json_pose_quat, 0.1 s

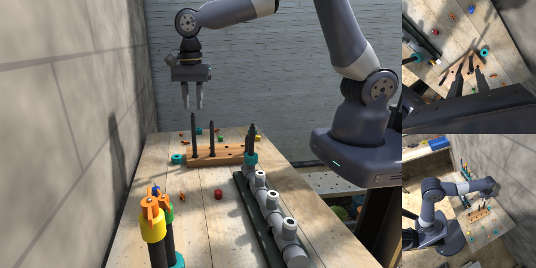R 596 -32 215, 0 1 -100, 92 -39 -1, 30. Base. Camera 628 636 401, -7 -92 -39, -99 10 -4
{"arm": {"position": [0.596, -0.032, 0.215], "rotation": [0.007, -0.832, -0.554, -0.003], "gripper": 0.030}, "base": [0.000, 0.000, 0.000]}

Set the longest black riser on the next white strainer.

{"arm": {"position": [0.599, -0.039, 0.215], "rotation": [0.004, -0.833, -0.554, 0.001]}}
